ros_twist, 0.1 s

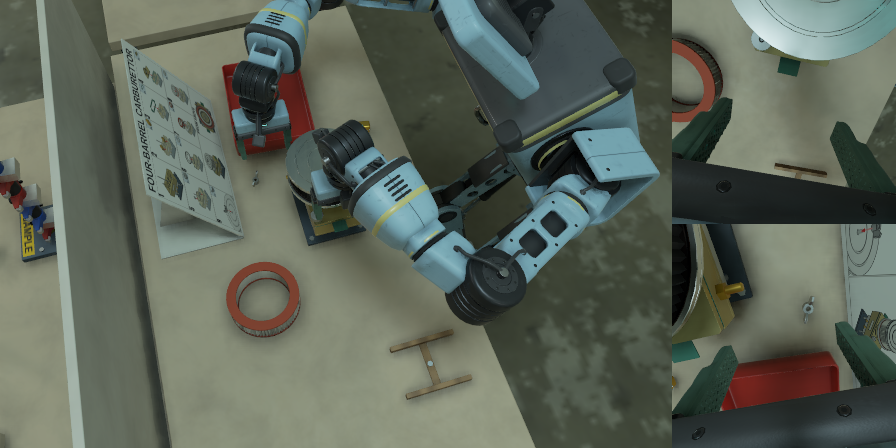R 599 -114 138, 2 3 -100, 100 0 2, 90. L 492 133 235, 0 -6 -100, -100 0 0, 90. Base. Camera 664 686 1236, -13 -46 -88, -96 28 -1

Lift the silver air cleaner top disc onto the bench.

right_twist: {linear: {x: -0.121, y: 0.030, z: 0.201}, angular: {x: 0.09, y: 0.00, z: 0.00}}
right_gripper: {position: 0.090}
left_twist: {linear: {x: -0.003, y: -0.137, z: -0.027}, angular: {x: -0.05, y: 0.00, z: 0.00}}
left_gripper: {position: 0.090}
cmd_vel: {linear: {x: 0.000, y: 0.000}, angular: {z: 0.00}}
